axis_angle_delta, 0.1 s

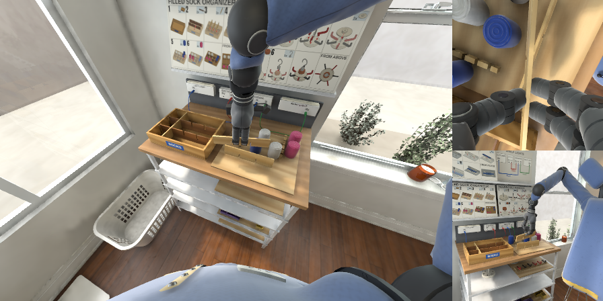R 572 -59 156, 18 -4 -98, -98 12 -19, 0, tips 0 -12 176, 15 10 177, -15 10 178. Camera 135 -4 547, 68 0 -73, 0 -100 0

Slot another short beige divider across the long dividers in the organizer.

position: 2.2 3.0 0.3; rotation: 0.01 0.17 0.99 9.1; thumb: 0.0 1.9 -0.9; index: 0.0 -1.4 -0.6; middle: 0.0 -1.6 -0.7
